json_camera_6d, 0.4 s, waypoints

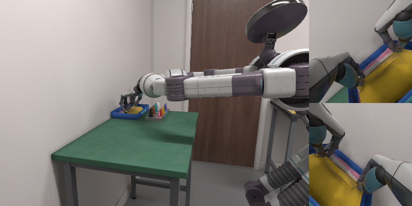R -161 4 1646, -21 95 25, -97 -23 2, 0, tips 19 45 154, 27 57 153, 6 61 155. L -204 43 1476, -21 94 26, 89 29 -36, 0, tips 22 -50 154, 32 -66 156, 6 -63 154. Base. Camera 413, 0 -98 -21
{"right": {"position": [-0.161, 0.004, 1.646], "rotation": [-0.075, 0.236, -0.969, -0.974, -0.226, 0.020], "gripper": 0.000, "thumb": [0.019, 0.045, 0.154], "index": [0.027, 0.057, 0.153], "middle": [0.006, 0.061, 0.155]}, "left": {"position": [-0.204, 0.043, 1.476], "rotation": [0.413, -0.154, 0.898, 0.886, 0.295, -0.357], "gripper": 0.000, "thumb": [0.022, -0.050, 0.154], "index": [0.032, -0.066, 0.156], "middle": [0.006, -0.063, 0.154]}, "base": [0.000, 0.000, 0.000]}

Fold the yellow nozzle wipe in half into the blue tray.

{"right": {"position": [-0.177, 0.005, 1.651], "rotation": [-0.076, 0.244, -0.967, -0.963, -0.271, 0.007], "gripper": 0.000, "thumb": [0.024, 0.074, 0.144], "index": [0.029, 0.044, 0.147], "middle": [0.007, 0.053, 0.151]}, "left": {"position": [-0.220, 0.044, 1.480], "rotation": [0.411, -0.145, 0.900, 0.874, 0.344, -0.343], "gripper": 0.000, "thumb": [0.024, -0.077, 0.143], "index": [0.029, -0.046, 0.147], "middle": [0.006, -0.056, 0.150]}, "base": [0.000, 0.000, 0.000]}
